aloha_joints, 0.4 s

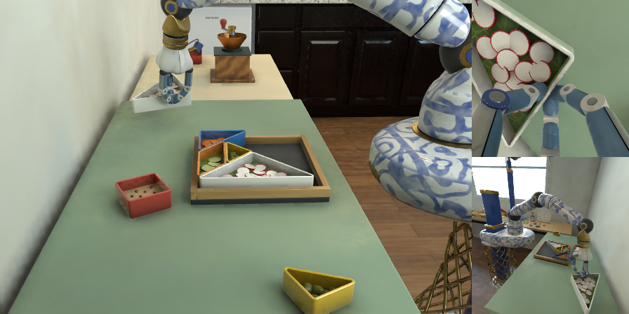R joints 23 58 -1 56 -11 56 -131, 650 -308 82, 11 -23 -97, -36 90 -26, 0, tips 0 -13 146, 4 3 146, -5 3 146. Torso joints 531. Base. Camera 553 842 459, -5 -90 -43, -100 6 1
[0.408, 1.008, -0.019, 0.971, -0.186, 0.975, -2.280, 0.00, 0.000, -0.013, 0.146, 0.004, 0.003, 0.146, -0.005, 0.003, 0.146, 0.531, 0.000, 0.000, 0.000]

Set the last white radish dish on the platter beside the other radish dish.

[0.400, 0.995, -0.028, 0.990, -0.177, 0.979, -2.236, 0.27, 0.000, 0.016, 0.126, -0.029, -0.016, 0.111, 0.028, -0.016, 0.113, 0.532, 0.000, 0.000, 0.000]
